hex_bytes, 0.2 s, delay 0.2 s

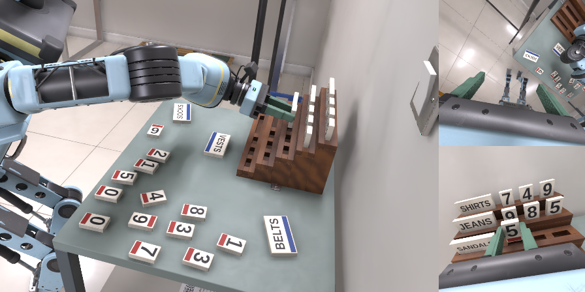R 218 470 831, 95 22 -24, -25 -1 -97, 33. L -115 210 1113, 0 100 0, 21 0 -98, 110. Base. Camera 594, 5 58 82, 100 -8 0

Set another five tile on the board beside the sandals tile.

7847FE81B800800800FFF800800800800800800000800800800
